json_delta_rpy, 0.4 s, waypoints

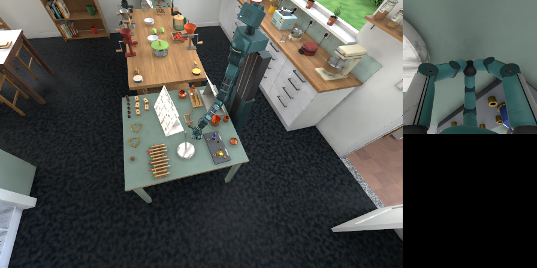R 447 171 47, 1 0 -100, -100 -7 -1, 14, tips 0 -15 151, 13 8 151, -14 8 151. Base. Camera 816 929 1443, -26 -47 -84, -92 39 6

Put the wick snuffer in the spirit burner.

{"arm": {"position": {"x": -60.6, "y": 136.6, "z": 30.4}, "rotation": {"roll": 0.4, "pitch": 0.5, "yaw": 21.2}, "grip": 0.07, "thumb": {"thumb_x": 0.0, "thumb_y": 21.9, "thumb_z": -12.9}, "index": {"index_x": -28.0, "index_y": -16.0, "index_z": -21.0}, "middle": {"middle_x": 28.0, "middle_y": -16.0, "middle_z": -21.0}}}
